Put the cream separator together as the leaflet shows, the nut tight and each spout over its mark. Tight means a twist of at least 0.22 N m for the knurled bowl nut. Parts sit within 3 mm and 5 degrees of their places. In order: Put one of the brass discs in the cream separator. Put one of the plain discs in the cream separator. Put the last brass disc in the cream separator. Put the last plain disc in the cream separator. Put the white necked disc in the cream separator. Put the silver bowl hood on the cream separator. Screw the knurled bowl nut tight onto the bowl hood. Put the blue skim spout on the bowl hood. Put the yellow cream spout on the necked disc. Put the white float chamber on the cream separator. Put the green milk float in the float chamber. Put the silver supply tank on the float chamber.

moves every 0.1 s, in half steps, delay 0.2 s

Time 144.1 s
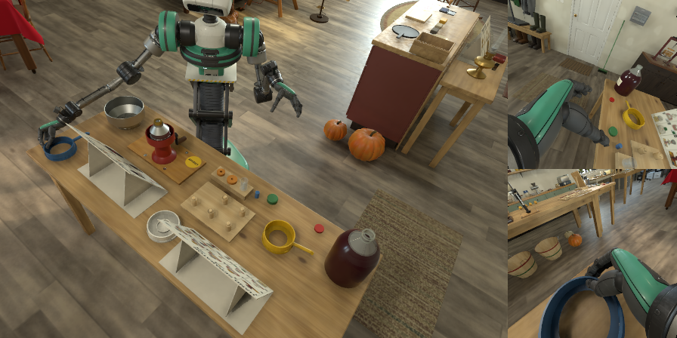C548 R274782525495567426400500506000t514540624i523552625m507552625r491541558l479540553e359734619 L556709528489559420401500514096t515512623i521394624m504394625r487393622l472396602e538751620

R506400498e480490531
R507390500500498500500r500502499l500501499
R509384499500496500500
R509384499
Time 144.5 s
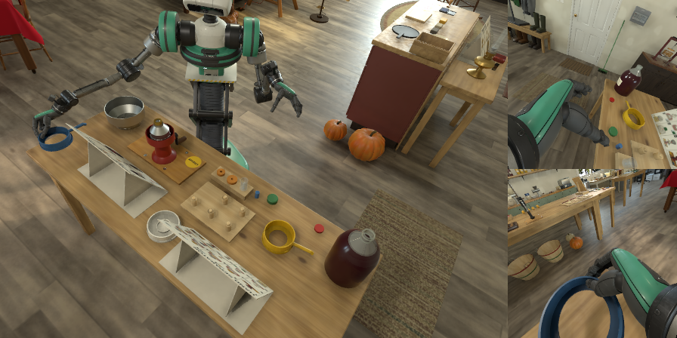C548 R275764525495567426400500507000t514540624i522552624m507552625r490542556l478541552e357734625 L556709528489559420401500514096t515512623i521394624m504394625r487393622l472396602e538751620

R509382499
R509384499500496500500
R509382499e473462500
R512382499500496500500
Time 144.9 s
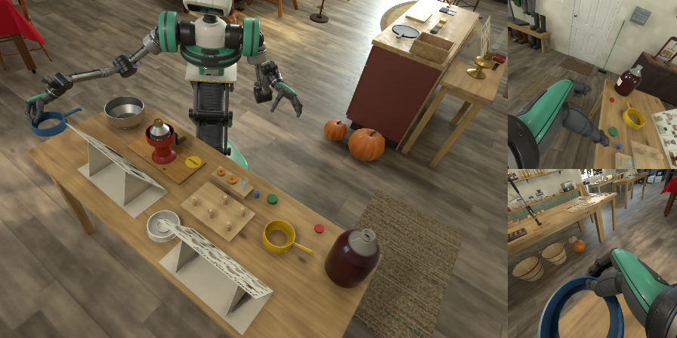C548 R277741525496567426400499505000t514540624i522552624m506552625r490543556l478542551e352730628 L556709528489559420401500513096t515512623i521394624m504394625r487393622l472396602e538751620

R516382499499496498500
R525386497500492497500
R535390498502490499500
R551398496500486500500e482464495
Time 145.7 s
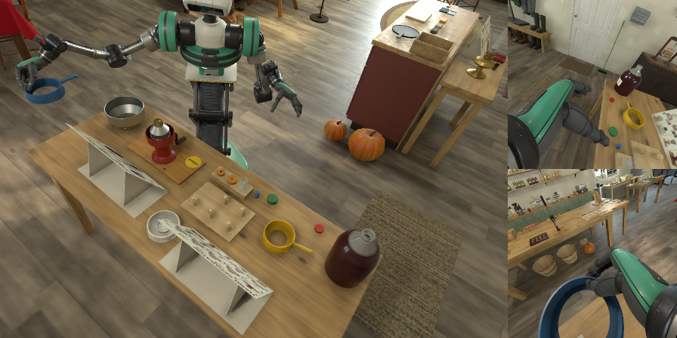C548 R291698524506567426400499492000t514540624i522552624m506552625r490543556l478542551e344715626 L556709528489559420401500513096t515512623i521394624m504394625r487393622l472396602e538751620

R610482489500470500500e508516501
R611498488499470498500e511522502
R612504490499470498500
R612514490500468500500
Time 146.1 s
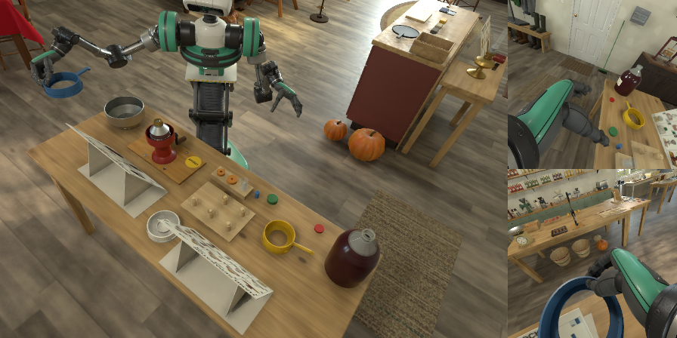C548 R313691521519567428404498473000t514540624i522552624m506552625r490543556l478542551e344715626 L556709528489559420401500513096t515512623i521394624m504394625r487393622l472396602e538751620

R612516490500468500500i499489495m498483489
R611522488499470498500
R610524489499470498500
R610528489500470500500e511518502
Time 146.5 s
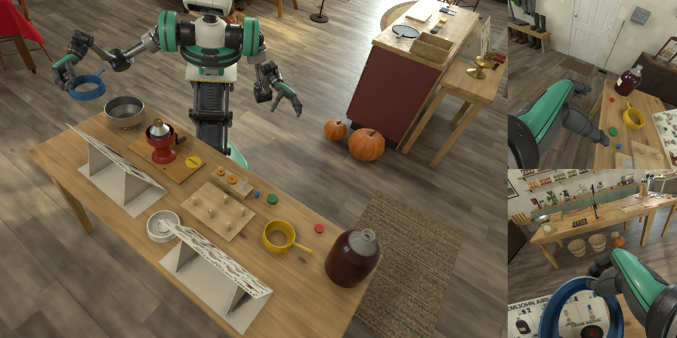C548 R337693520533567433412498453000t514540624i522552624m506552625r490543556l478542551e347720626 L556709528489559420401500513096t515512623i521394624m504394625r487393622l472396602e538751620

R608530490500470500500e508516501
R607536489500472500500e512518499
R607538489500472500500
R605540490500472500500i498490496
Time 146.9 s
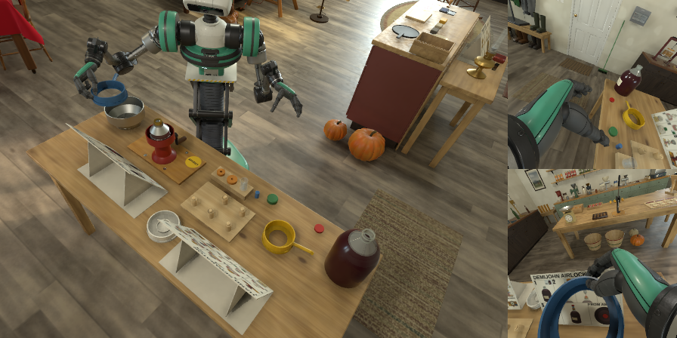C548 R359699518546566441423497437000t514540624i523552624m506552625r490543556l478542551e349725626 L556709528489559420401500513096t515512623i521394624m504394625r487393622l472396602e538751620

R605542490499472498500
R605544490499472498500
R605542490500472500500
R602542489500472500500
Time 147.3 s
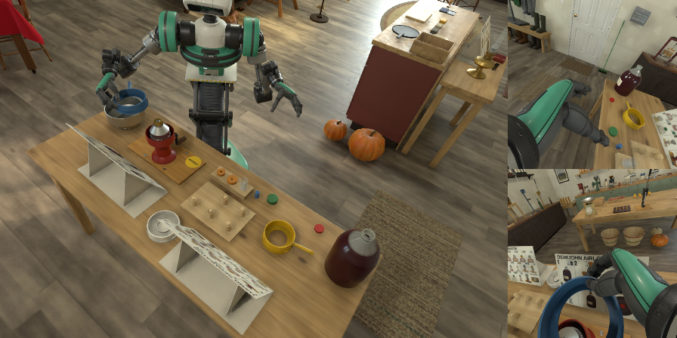C548 R382708515557566451437497423000t514540624i523552625m506552625r490543556l478542551e353729625 L556709528489559420401500513096t515512623i521394624m504394625r487393622l472396602e538751620

R598544490500474500500
R575554492500480500500
R545566495500488500500
R519576499
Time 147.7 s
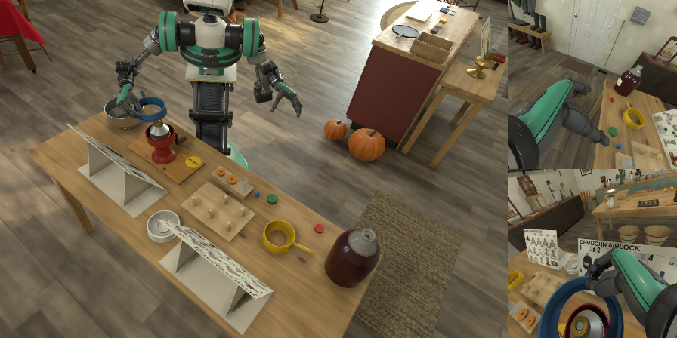C548 R403717514564567463452497412000t514540624i523552625m506552625r490543556l478542551e357732621 L556709528489559420401500513096t515512623i521394624m504394625r487393622l472396602e538751620

R506576501500498500500
R498568501
R498558501
R500534500
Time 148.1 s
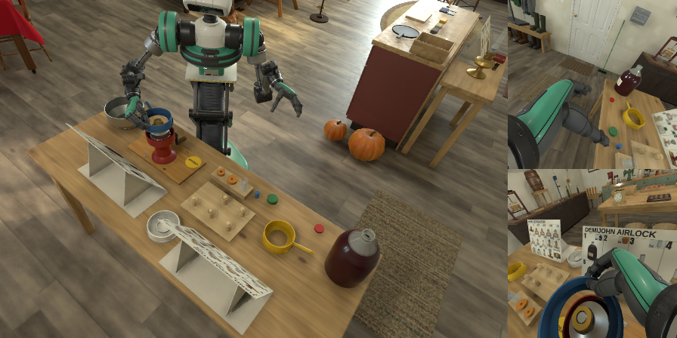C548 R407734513566567465456497410000t514540624i523552625m506552625r490543556l478542551e361738626 L556709529489559420401500514096t515512623i521394624m504394625r487393622l472396602e538751620

R500512500
hold
R498500501502500499500
hold
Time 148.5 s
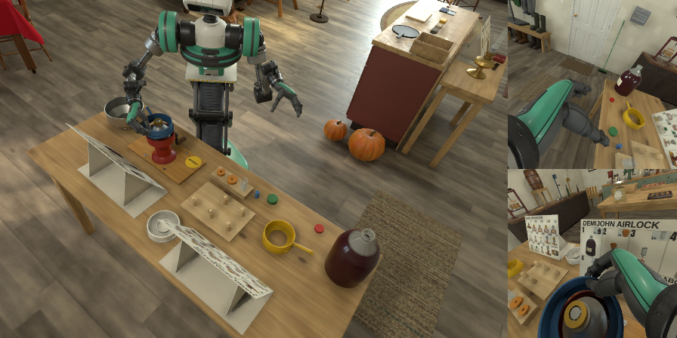C548 R407738513566567465456497410000t514540624i523552625m506552625r490543556l478542551e361739628 L556709528489559420401500514096t515512623i521394624m504394625r487393622l472396602e538751620

R500498500
hold
hold
hold
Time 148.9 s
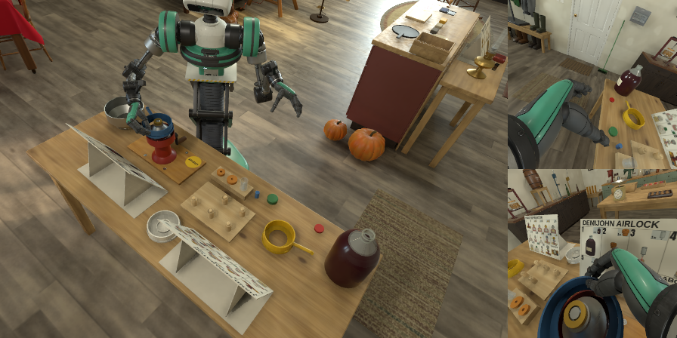C548 R406738513566566465456497410000t514540624i523552625m506552625r490543556l478542551e361739628 L556709528489559420401500514096t515512623i521394624m504394625r487393622l472396602e538751620

R500510500504502499500
R502520499509504499500
R503526500510504500500
R503524500510504500500
R500520500
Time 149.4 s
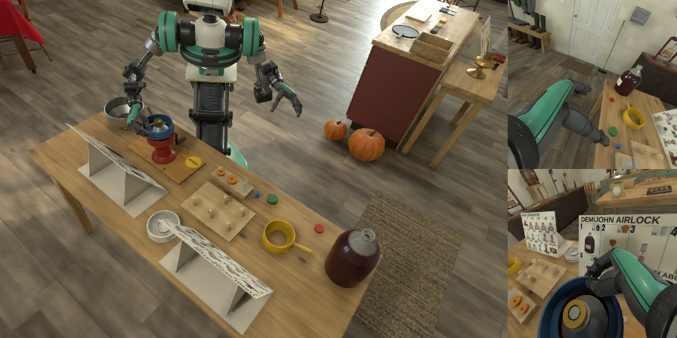C548 R407741513566567467454501411000t514540624i523552625m506552625r490543556l478542551e362739628 L556709528489559420401500514096t515512623i521394624m504394625r487393622l472396602e538751620

R500516500
R500512500
R501508502
hold
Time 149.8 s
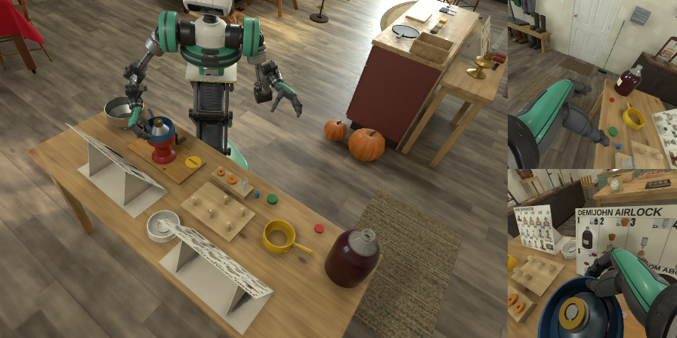C548 R407745513566568468453504412000t514540624i523552625m506552625r490543556l478542551e363740628 L556709528489559420401500514096t515512623i521394624m504394625r487393622l472396602e538751620

R502500503
R502500503498500501500
R501500504497500502500
R500500503492500503500e496500512
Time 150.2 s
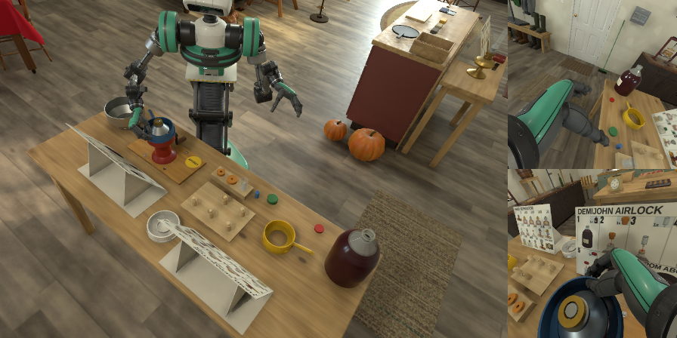C548 R407746514565568468453504412000t514540624i523552625m506552625r490543556l478542551e363741628 L556709528489559420401500514096t515512623i521394624m504394625r487393622l472396602e538751620

R501500502491500504500e498500514
R501502502491500504500
R501504502492500503500
R500504500
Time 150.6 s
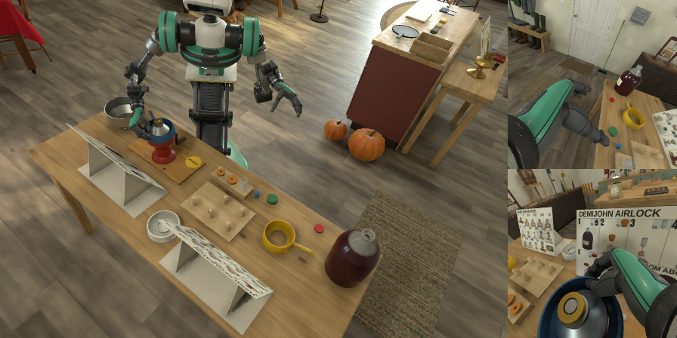C548 R407746514564568464453498412000t514540624i523552625m506552625r490543556l478542551e363741630 L556709528489559420401500514096t515512623i521394624m504394625r487393622l472396602e538751620

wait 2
R499506498501500502500t504525489i498493497m498486492
R499508498t504521491i499495498m499488494
Rt503519492
Rt501517493i499496498
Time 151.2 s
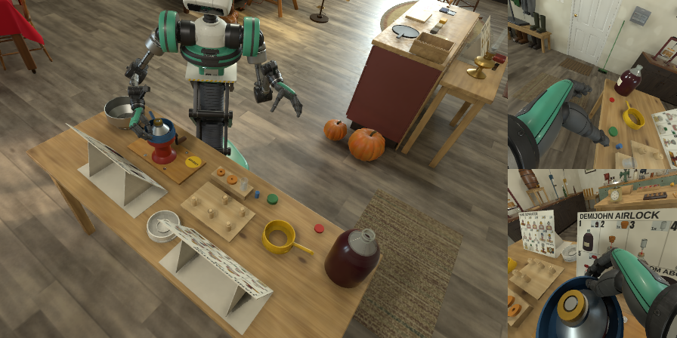C548 R407746514563568462453495412000t515540624i523552625m507552625r490543556l478542551e363741632 L556709529489559420401500514096t515512623i521394624m504394625r487393622l472396602e538751620

Rt500515494m496489494
Rt500514495i499496498
Rt501513495m497490495
Ri499496499m499492496
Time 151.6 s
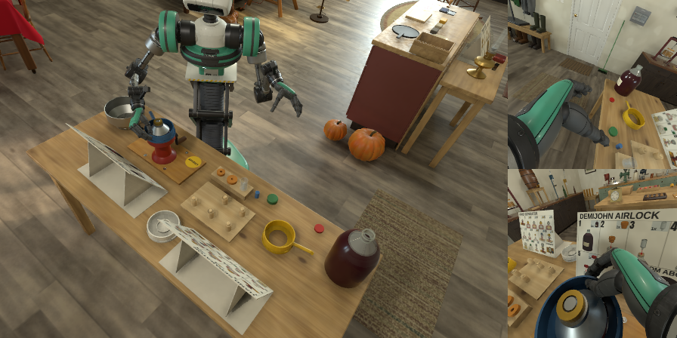C548 R407746514563568462453494412000t515540624i524553625m507552625r490543556l478542551e363741632 L556709529489559420401500514096t515512623i521394624m504394625r487393622l472396602e538751620

Ri499497499
R500506503t502512496
R498504504
R496504505
hold
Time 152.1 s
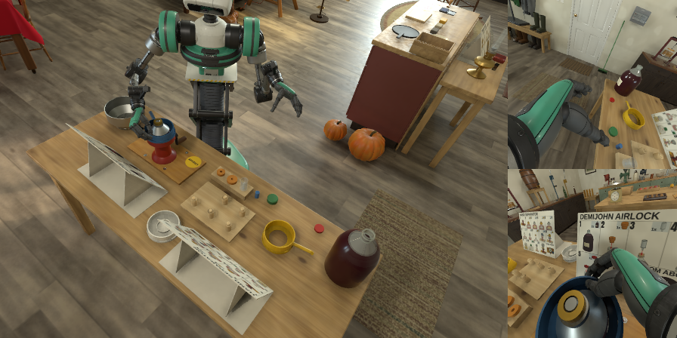C548 R407746514563568462453494412000t515540624i523553625m506552625r490543556l478542551e363741632 L556709529489559420401500514096t515512623i521394624m504394625r487393622l472396602e538751620

R498504501
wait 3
Rt502509497i500498499m500495498
R500502500t501503499i500499500m500498499
Rt500499500i500501500m500501500
R500502500t500499500i500501500
Rt500498500i500502500m500502500
Rt500498500i500503500m500503500
Rt500495500i500506500m500508500r500499501l500499501
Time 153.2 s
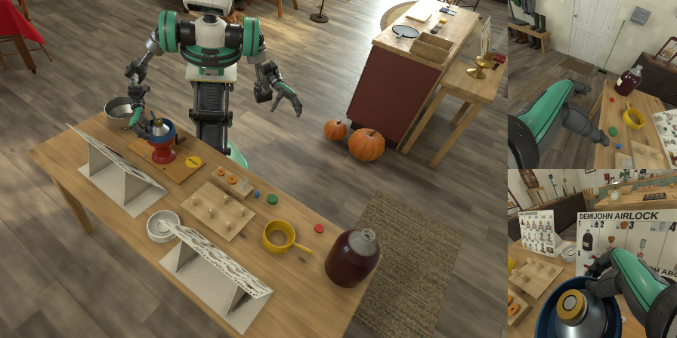C548 R407746514563568462453494412001t515538624i524554625m506553625r490543556l478542551e363741632 L556709529489559420401500514096t515512623i521394624m504394625r487393622l472396602e538751620

Rt500495500m500508500r500499502l500500503
Ri500504500r500498506l500499504
Rt500496500r500499504l501498506
R501496502r500498506
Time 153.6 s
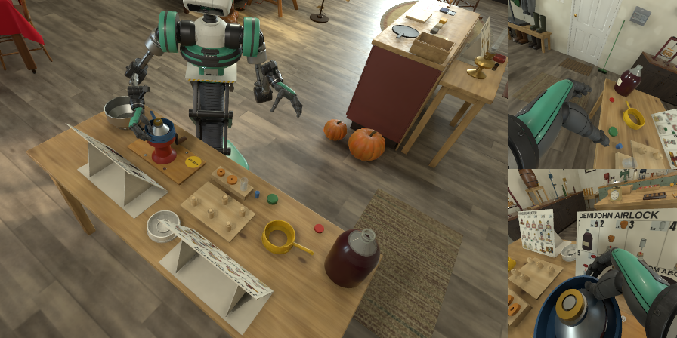C548 R407746514563568462453495412010t515535624i524560625m506560625r490542557l478542552e363741632 L556709528489559420401500514096t515512623i521394624m504394625r487393622l472396602e538751620

R501476502t500495501r500499505l500500502
R504452499500502500500t500492501i500504500m500503500l500500502
R524436496500504500500t500492501i500505501m500505500r500500502
R549436490500506500500t500497500m500504500l501499502
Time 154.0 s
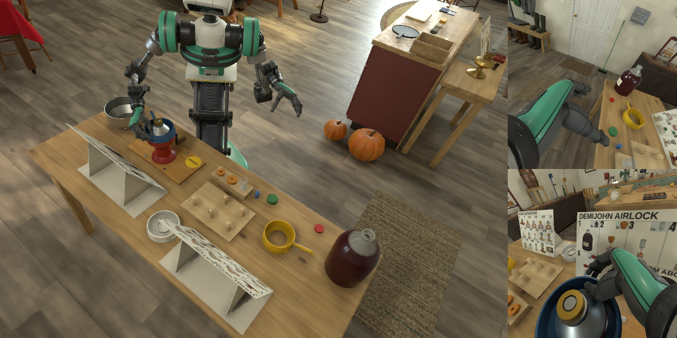C548 R407745514563568463453495412015t515532624i524561625m506562625r490540564l478540558e363741632 L556709528489559420401500514096t515512623i521394624m504394625r487393622l472396602e538751620

R578448487502508499500i500502500
R598462483502510499500
R608478480500512497500
R610492479500512497500
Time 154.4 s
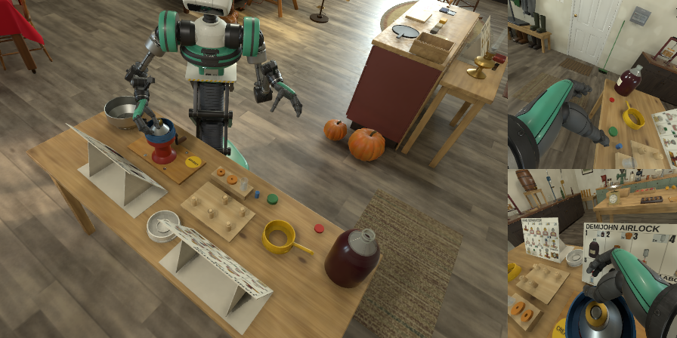C548 R416733512561568460449495414025t515526624i524566626m506567625r490540566l479539560e367742622 L556709529489559420401500513096t515512623i521394624m504394625r487393622l472396602e538751620

R608514480500512497500e576516452
R605532483502512499500
R601548483502510499500
R596556484502510499500
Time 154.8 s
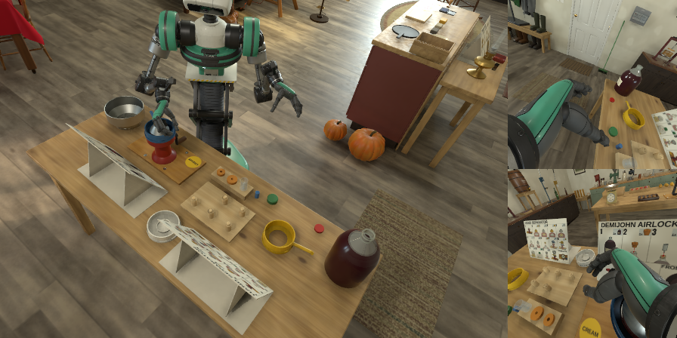C548 R438731508559568456442497418025t515527624i524566625m506567625r490540566l479539560e382745610 L556709528489559420401500513096t515512623i521394624m504394625r487393622l472396602e538751620

R592564485500510497500e566510493
R588570487500510497500e542498483
R581572487500508497500e520484469
R574572487502508499500e514478461
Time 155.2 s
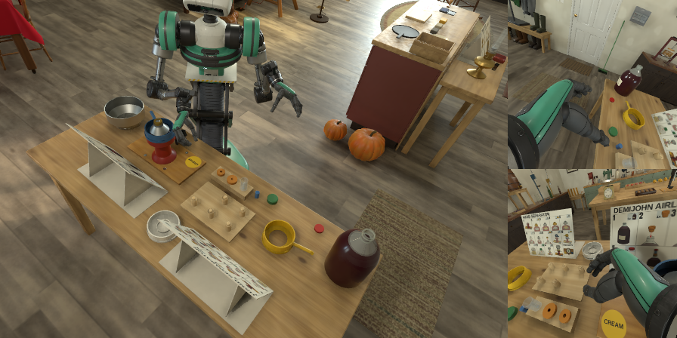C548 R457742504556568452436498423025t515527624i524567625m506567625r490540566l479539560e397748606 L556709528489559420401500513096t515512623i521394624m504394625r487393622l472396602e538751620

R558560489502508499500e521484471
R541544493
R523522498
hold
